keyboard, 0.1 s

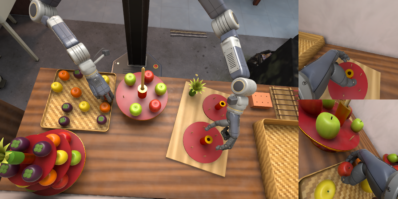R -169 765 333, 0 100 0, 60 0 -80, 49, tips 14 13 125, 24 76 126, 6 76 126, -10 40 66, -21 39 60. L 311 687 107, -57 77 -29, -46 0 89, 70, tips 15 -4 125, 24 -89 126, 7 -89 125, -10 -41 66, -22 -39 60. Base. Camera 809, 5 93 37, 100 -6 0

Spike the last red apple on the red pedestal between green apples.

R> x16 thumb 1 10 -3 index 0 -5 -1 middle 0 -4 -2 ring 0 0 -2 little 0 0 -2 L> x1
